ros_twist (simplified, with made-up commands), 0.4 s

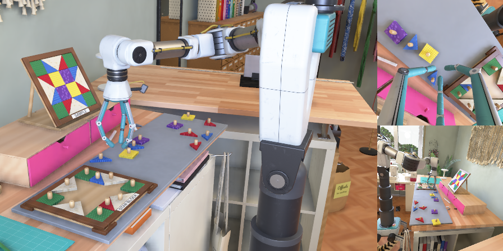R 540 -147 75, 0 0 -100, -28 96 0, 27, tips 0 -20 199, 17 10 199, -17 10 199. Base. Camera -98 801 572, 37 -86 -36, -91 -41 4

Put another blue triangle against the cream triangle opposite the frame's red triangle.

twist: {linear: {x: 0.024, y: -0.196, z: -0.005}, angular: {x: 0.01, y: 0.02, z: -0.32}}
gripper: {position: 0.026}
thumb: {thumb_x: 0.000, thumb_y: 0.000, thumb_z: 0.000}
index: {index_x: 0.000, index_y: 0.000, index_z: 0.000}
middle: {middle_x: 0.000, middle_y: 0.000, middle_z: 0.000}
cmd_vel: {linear: {x: 0.000, y: 0.000}, angular: {z: 0.000}}
